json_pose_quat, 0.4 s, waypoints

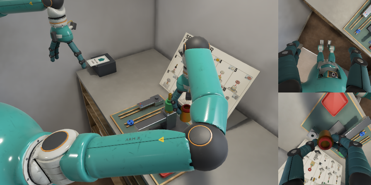R 465 -434 187, 0 0 -100, -24 97 0, 32, tips 0 -24 145, 12 25 146, -12 24 146. L 436 49 281, 0 0 -100, 0 -100 0, 126, tips 0 75 145, 12 -74 147, -12 -74 147. Base. Camera -107 -548 714, 69 37 -62, 45 -89 -3
{"right": {"position": [0.465, -0.434, 0.187], "rotation": [0.001, -0.119, 0.993, 0.000], "gripper": 0.032, "thumb": [0.000, -0.024, 0.145], "index": [0.012, 0.025, 0.146], "middle": [-0.012, 0.024, 0.146]}, "left": {"position": [0.436, 0.049, 0.281], "rotation": [0.001, 1.000, 0.000, 0.000], "gripper": 0.126, "thumb": [0.000, 0.075, 0.145], "index": [0.012, -0.074, 0.147], "middle": [-0.012, -0.074, 0.147]}, "base": [0.000, 0.000, 0.000]}

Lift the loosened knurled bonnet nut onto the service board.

{"right": {"position": [0.455, -0.452, 0.118], "rotation": [0.001, 0.248, 0.969, -0.001], "gripper": 0.017, "thumb": [0.000, 0.010, 0.128], "index": [0.012, -0.003, 0.134], "middle": [-0.012, -0.004, 0.135]}}
